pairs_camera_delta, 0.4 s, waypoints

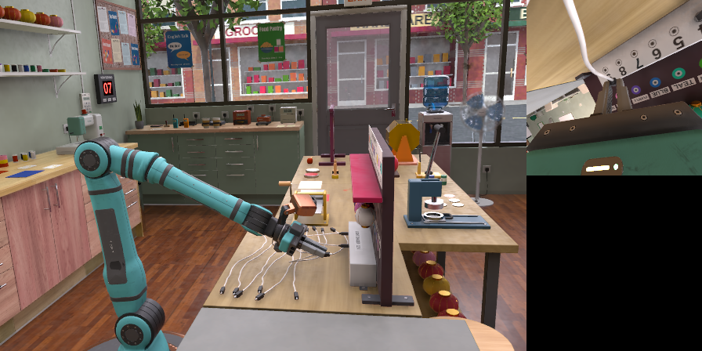R 179 232 1376, 89 41 -22, 40 -44 80, 10. Camera 611, -4 -98 -22

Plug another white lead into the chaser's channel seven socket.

position x=+39 y=+20 z=+39 rotation rx=+0.5 ry=-17.2 rz=+5.4 grip=-10
